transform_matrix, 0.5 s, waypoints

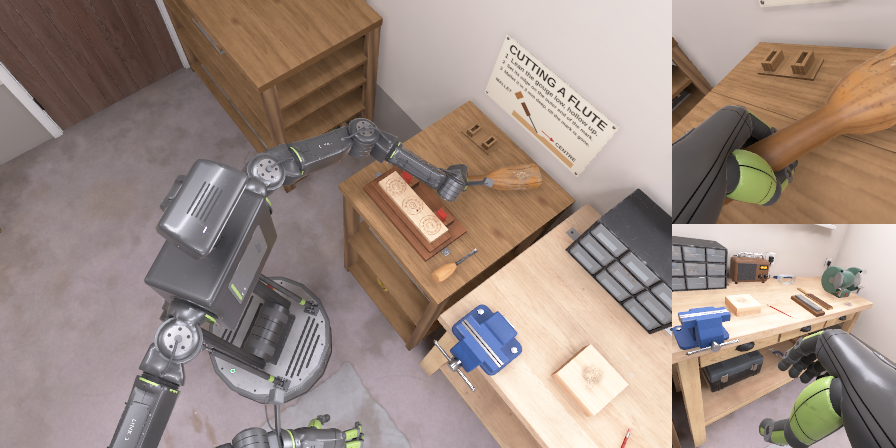R 427 -249 1147, 19 45 -87, 97 4 23, 56, tips 15 11 125, 21 82 125, 4 82 125, -12 82 122, -27 85 109. L 548 570 879, 32 10 -94, 27 -96 -1, 0, tips 16 -47 120, 21 -52 124, 5 -40 119, -11 -43 119, -28 -60 108. Base. Camera 456 -287 2278, -17 38 -91, 94 35 -2
right matrix: -0.141 0.972 0.186 0.427 0.893 0.044 0.448 -0.249 0.427 0.229 -0.875 1.147; gripper: 0.056; thumb: 0.015 0.011 0.125; index: 0.021 0.082 0.125; middle: 0.004 0.082 0.125; ring: -0.012 0.082 0.122; little: -0.027 0.085 0.109
left matrix: 0.909 0.273 0.316 0.548 0.255 -0.962 0.098 0.570 0.331 -0.009 -0.944 0.879; gripper: 0.000; thumb: 0.016 -0.047 0.120; index: 0.021 -0.052 0.124; middle: 0.005 -0.040 0.119; ring: -0.011 -0.043 0.119; little: -0.028 -0.060 0.108
base: 0.000 0.000 0.000

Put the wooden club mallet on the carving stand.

right matrix: -0.142 0.972 0.187 0.426 0.893 0.044 0.448 -0.250 0.428 0.230 -0.874 1.147; ring: -0.013 0.082 0.122; little: -0.027 0.084 0.109
left matrix: 0.933 0.274 0.235 0.545 0.262 -0.962 0.083 0.569 0.249 -0.016 -0.968 0.873; thumb: 0.019 -0.075 0.104; index: 0.018 -0.018 0.101; middle: 0.005 -0.037 0.118; ring: -0.011 -0.042 0.119; little: -0.027 -0.060 0.108
